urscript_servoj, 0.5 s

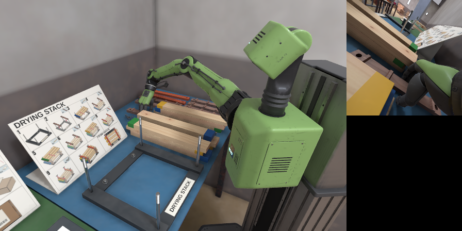R joints -54 112 48 76 63, 410 -582 15, 0 0 -100, 52 85 0, 46, tips 16 16 125, 23 78 126, 7 78 126, -10 40 66. Torso joints 524. Base. Camera 367 475 609, -9 -86 -50, -100 9 3
servoj([-0.9466, 1.9593, 0.8394, 1.3196, 1.1068])
rq_move(132)
set_thumb([0.016, 0.016, 0.125])
set_index([0.023, 0.078, 0.126])
set_middle([0.007, 0.078, 0.126])
set_ring([-0.010, 0.040, 0.066])
set_torso([0.524])
set_base([0.000, 0.000, 0.0000])

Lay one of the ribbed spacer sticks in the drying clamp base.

servoj([-0.9488, 1.9590, 0.8388, 1.3189, 1.1072])
rq_move(173)
set_thumb([0.015, 0.023, 0.125])
set_index([0.024, 0.067, 0.126])
set_middle([0.007, 0.070, 0.126])
set_base([0.000, 0.000, -0.0001])
